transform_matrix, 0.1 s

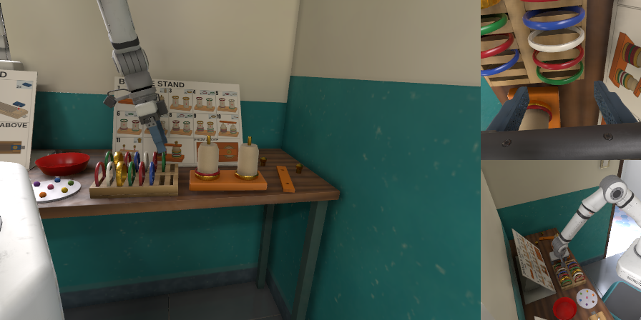R 472 377 101, 27 -15 -95, 48 88 0, 77. Base. Camera 164 -290 302, 64 70 -32, 75 -66 7
matrix: -0.835 0.479 0.271 0.472 0.455 0.878 -0.151 0.377 -0.310 -0.003 -0.951 0.101; gripper: 0.077
base: 0.000 0.000 0.000

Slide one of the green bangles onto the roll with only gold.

matrix: -0.835 0.480 0.271 0.472 0.455 0.878 -0.151 0.377 -0.310 -0.002 -0.951 0.089
